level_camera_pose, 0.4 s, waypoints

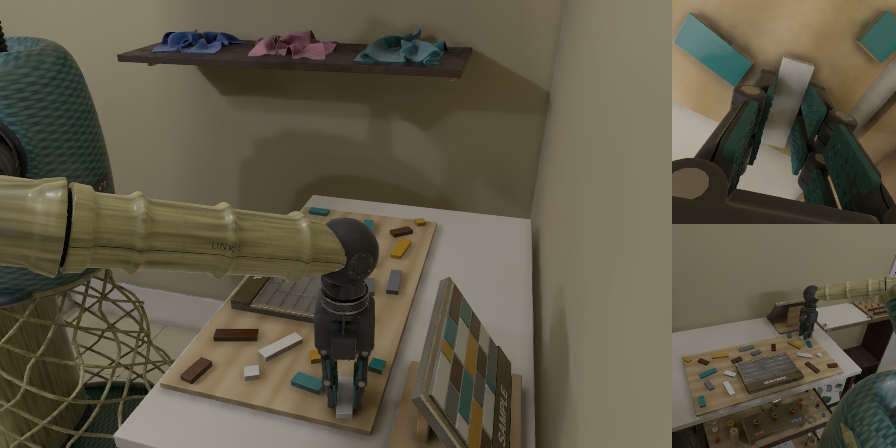R 3 581 604, -1 100 0, 100 1 -6, 22. Base. Camera 617, -1 46 89, 100 2 0
R501645401499600500600501494022 B500500500

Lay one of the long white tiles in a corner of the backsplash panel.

R501640401499600500600501495018
